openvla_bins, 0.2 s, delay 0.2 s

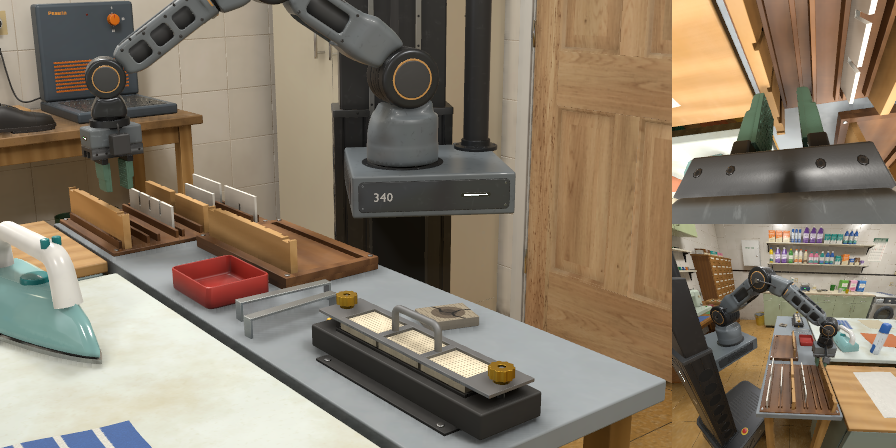R -396 -75 1632, 3 96 27, 82 -18 54, 28. Base. Camera 460, -2 -96 -27

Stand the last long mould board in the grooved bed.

122 131 133 128 128 128 76 128 128 128
